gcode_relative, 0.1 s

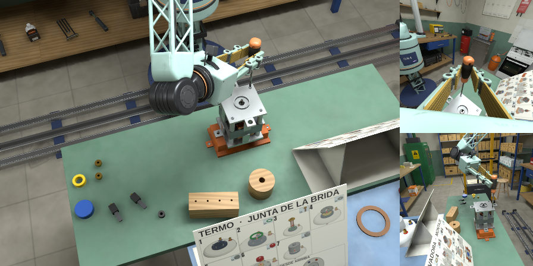R 770 -18 366, -50 77 -39, 83 56 4, 33. Base. Camera 1534 -377 1286, -52 14 -85, 30 95 -3

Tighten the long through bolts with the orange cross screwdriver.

G91 G1 X0.0 Y0.0 Z-2.0 A0.0 B0.0 C0.0 S0.6
